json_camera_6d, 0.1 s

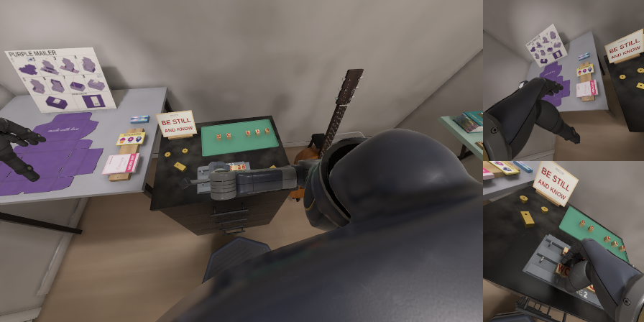R -108 80 644, -15 55 82, -13 -83 54, 17, tips 15 25 124, 15 70 126, 6 44 69, -10 40 62, -22 40 56. L -470 -11 366, 0 54 84, 51 72 -47, 96, tips 15 12 123, 21 -106 124, 4 -106 125, -13 -107 122, -28 -104 102. Base. Head -31 57. Camera 1443, 0 -54 -84
{"right": {"position": [-0.108, 0.080, 0.644], "rotation": [-0.980, 0.028, -0.196, -0.131, -0.834, 0.537], "gripper": 0.017, "thumb": [0.015, 0.025, 0.124], "index": [0.015, 0.070, 0.126], "middle": [0.006, 0.044, 0.069], "ring": [-0.010, 0.040, 0.062], "little": [-0.022, 0.040, 0.056]}, "left": {"position": [-0.470, -0.011, 0.366], "rotation": [0.861, -0.427, 0.276, 0.509, 0.723, -0.468], "gripper": 0.096, "thumb": [0.015, 0.012, 0.123], "index": [0.021, -0.106, 0.124], "middle": [0.004, -0.106, 0.125], "ring": [-0.013, -0.107, 0.122], "little": [-0.028, -0.104, 0.102]}, "base": [0.000, 0.000, 0.000], "head": [-0.534, 0.996]}

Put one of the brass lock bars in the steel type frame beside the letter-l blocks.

{"right": {"position": [-0.108, 0.072, 0.632], "rotation": [-0.980, 0.028, -0.197, -0.132, -0.834, 0.536], "gripper": 0.018, "thumb": [0.015, 0.025, 0.124], "index": [0.015, 0.069, 0.126], "middle": [0.006, 0.045, 0.070], "ring": [-0.010, 0.040, 0.065], "little": [-0.022, 0.040, 0.057]}, "left": {"position": [-0.470, -0.011, 0.366], "rotation": [0.861, -0.426, 0.278, 0.509, 0.722, -0.468], "gripper": 0.096, "thumb": [0.015, 0.012, 0.123], "index": [0.021, -0.106, 0.124], "middle": [0.004, -0.106, 0.125], "ring": [-0.013, -0.107, 0.122], "little": [-0.028, -0.104, 0.102]}, "base": [0.000, 0.000, 0.000], "head": [-0.533, 0.996]}
